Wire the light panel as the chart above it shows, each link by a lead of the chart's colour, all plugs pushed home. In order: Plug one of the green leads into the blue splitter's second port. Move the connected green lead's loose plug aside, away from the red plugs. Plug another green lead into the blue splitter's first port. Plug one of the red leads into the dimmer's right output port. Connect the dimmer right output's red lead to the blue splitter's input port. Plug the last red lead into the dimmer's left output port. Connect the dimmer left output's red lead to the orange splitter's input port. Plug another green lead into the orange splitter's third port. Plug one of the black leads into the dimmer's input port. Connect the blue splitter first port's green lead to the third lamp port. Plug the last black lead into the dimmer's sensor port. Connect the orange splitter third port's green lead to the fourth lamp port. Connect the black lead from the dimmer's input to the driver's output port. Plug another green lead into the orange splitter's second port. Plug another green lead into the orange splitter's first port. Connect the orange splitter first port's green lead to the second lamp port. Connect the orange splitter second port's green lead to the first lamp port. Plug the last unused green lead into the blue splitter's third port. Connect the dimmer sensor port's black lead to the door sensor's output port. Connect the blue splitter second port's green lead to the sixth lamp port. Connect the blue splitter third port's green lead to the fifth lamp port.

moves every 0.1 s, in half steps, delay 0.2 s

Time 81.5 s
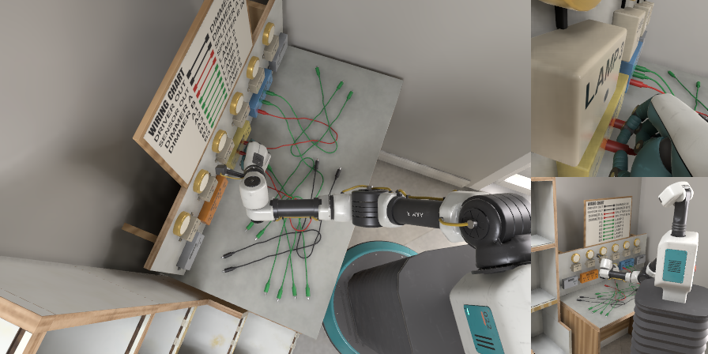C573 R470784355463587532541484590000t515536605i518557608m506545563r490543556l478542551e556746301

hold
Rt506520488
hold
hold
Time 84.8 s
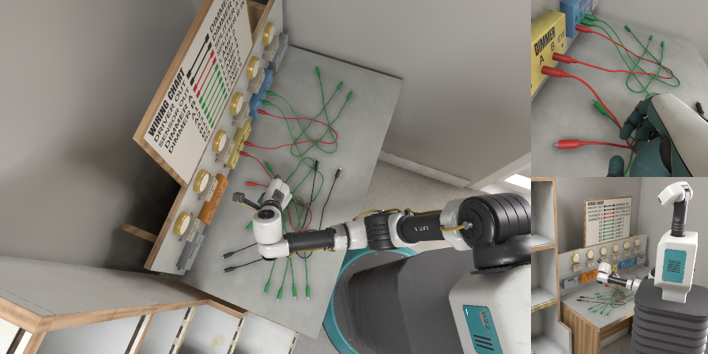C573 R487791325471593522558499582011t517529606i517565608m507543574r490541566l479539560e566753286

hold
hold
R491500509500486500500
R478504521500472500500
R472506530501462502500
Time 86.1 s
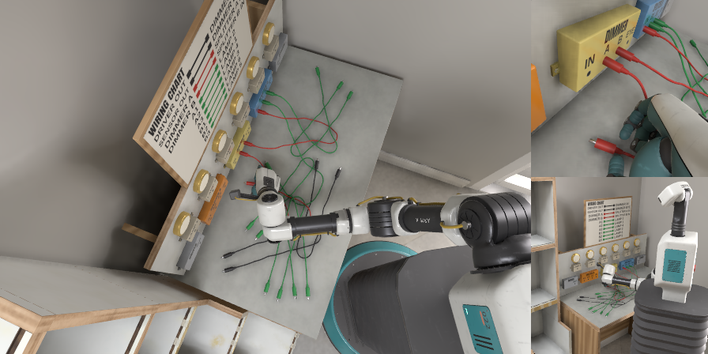C573 R476797335465594505516500599010t517529606i517565608m507543574r490540566l479539560e569753298

R501516497
R501510497500500500500
hold
R502500499
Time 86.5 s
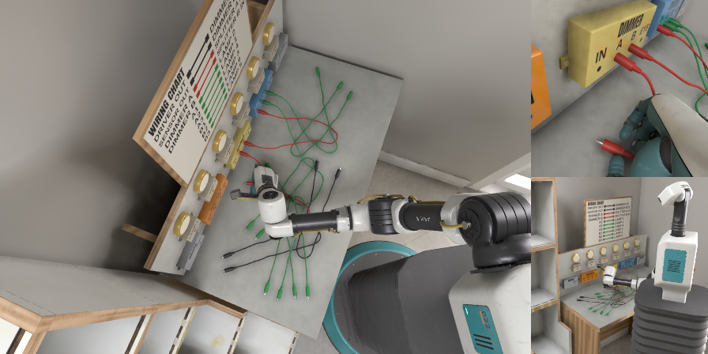C573 R475801335464593505513500599010t517529606i517565608m507543574r490540566l479539560e569753297

Ri500499499
Rt501505500i501495500
hold
Rt500504500i500495500
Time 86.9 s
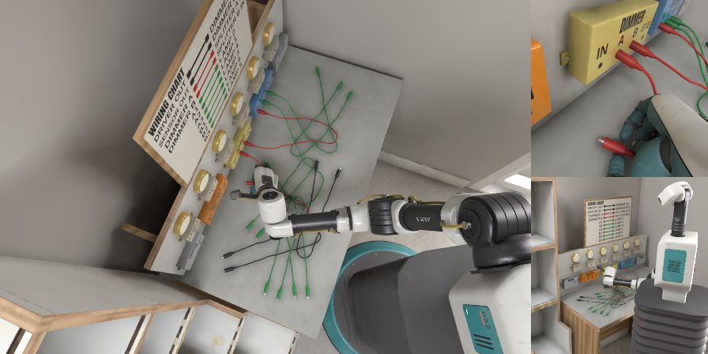C573 R475801335465593505513500599010t517529606i517565608m507543574r490540566l479539560e569753297

Ri501495500
Rt499501500i500495500
Rt500498500i501495500
Rt500501499i500497499l500500499
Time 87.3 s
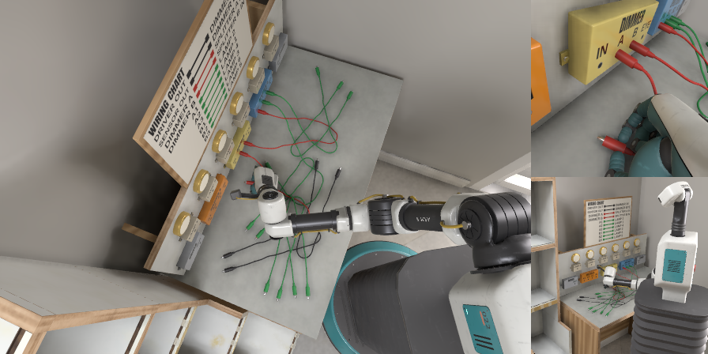C573 R475801336465593505513500599003t518534606i518559608m507543574r490540566l479539560e569753297

Rt501506498i501494497m500500497r500500498l500501498
Rt501510496i502492495r500500497l501500497
Rt501510496i502491495m500500497l501501497
Rm500500497r500500497
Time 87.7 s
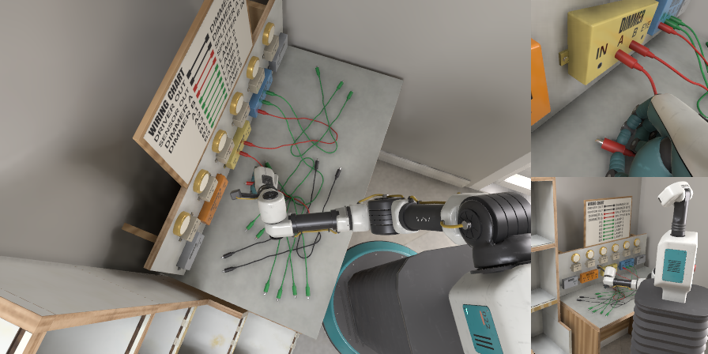C573 R475802336465593505513500599001t518534606i519556608m507543573r490540565l478539559e569753297

Rt500506497i500494497m500500497r500500497l501500498
Rt501507497i501493497m500500497l500500498
Rt501508496i501492496m500500497r500500497l500500498
Rt501509496i502491495m500500497l500500498
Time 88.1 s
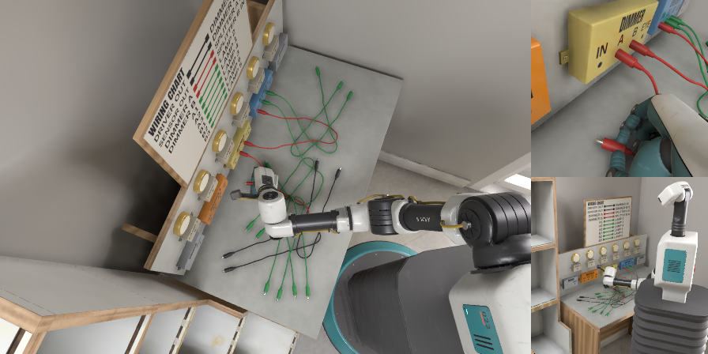C573 R475802336465593505513500599000t518534606i519556608m507544568r490540561l479540555e569753297

Rt501510495i501490494m500500497r500501497l500501498
R501492497t501509496i501491495m500500497l500501498
R501486497t500506498i499494497r499501498l500501498
R501476497t500505498m500501498r499501498
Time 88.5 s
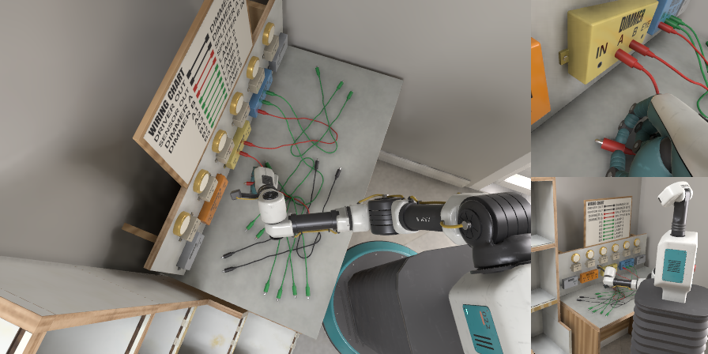C573 R475802336465593505513500599000t518535606i519556608m507544565r490541558l479540553e569753297

R500466496i500495498l500501499
R500456480504502498500m500501499r500501499
R503450462504506500500i501494497r500502499
R506444454497518508500
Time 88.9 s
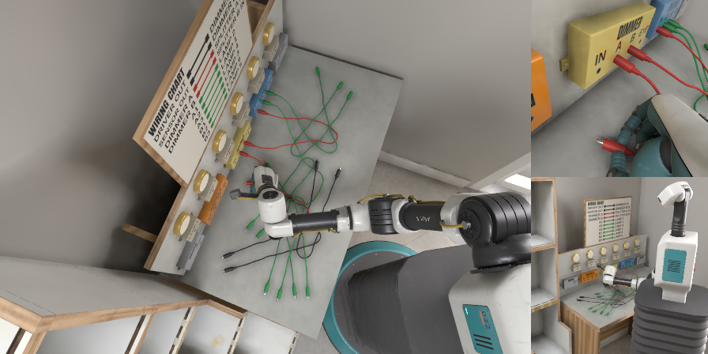C573 R475798335465593505514500599001t517534606i518556608m507545563r490542556l478541551e569753297

R510442458486532517500t501506498
R496450462479538522500t501507497i501493496
R480464461478536521500t501508496i502492495
R465482472485526515500t501509496i502491495
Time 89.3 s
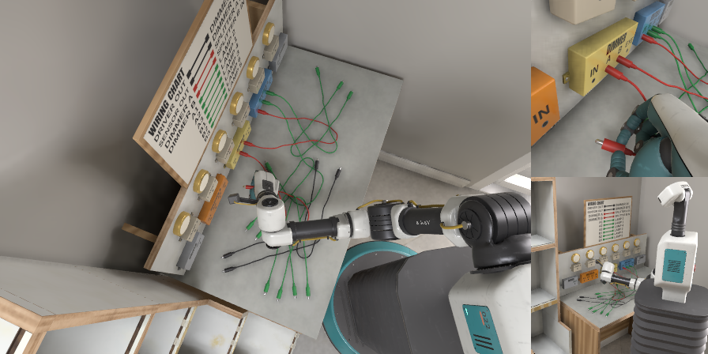C573 R476788328460591506527505596001t517534606i518556608m507545563r490543556l478542551e568753293

R465492485491518510500t501506498i501494497
R476500495t501505498
hold
hold
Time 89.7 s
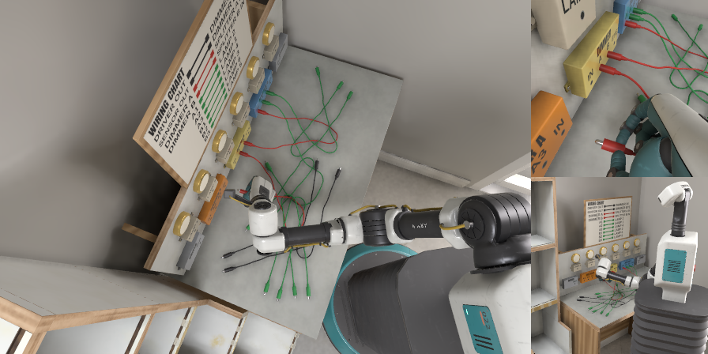C573 R470785323452588506541517590001t517534606i519556608m507545563r490543556l478542551e561751289

hold
hold
hold
hold
